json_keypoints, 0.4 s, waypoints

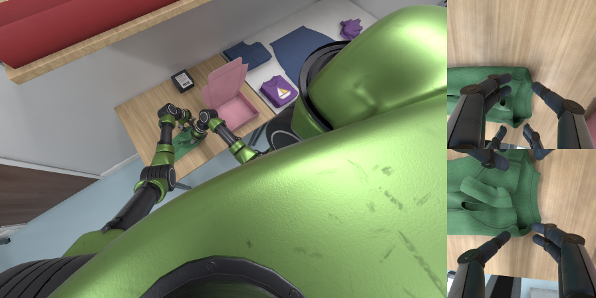R 451 -99 845, 14 7 -99, 17 -98 -4, 35, tips 0 -27 145, 12 25 146, -12 25 147. L 565 -88 842, -1 4 -100, 12 -99 -4, 32, tips 0 25 145, 12 -24 147, -12 -24 147. Base. Camera 77 -30 1709, 26 -18 -95, -56 -83 0
{"right": {"points": [434.1, -107.4, 963.2, 445.7, -72.4, 845.7, 455.3, -126.3, 843.4], "thumb": [0.0, -26.6, 145.3], "index": [11.5, 25.3, 146.3], "middle": [-11.5, 25.3, 146.9]}, "left": {"points": [566.1, -93.2, 961.9, 568.5, -114.3, 841.0, 562.0, -62.7, 843.1], "thumb": [0.0, 25.4, 145.4], "index": [11.5, -24.0, 147.0], "middle": [-11.5, -23.6, 146.7]}, "base": [0.0, 0.0, 0.000]}

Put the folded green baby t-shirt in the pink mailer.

{"right": {"points": [436.5, -109.1, 940.6, 447.1, -71.1, 824.0, 456.6, -125.1, 820.2], "thumb": [0.0, -26.7, 145.3], "index": [11.5, 25.5, 146.3], "middle": [-11.5, 25.5, 146.8]}, "left": {"points": [566.3, -96.2, 939.0, 568.4, -113.4, 817.5, 561.9, -62.1, 821.1], "thumb": [0.0, 25.2, 146.1], "index": [11.5, -24.2, 146.9]}}
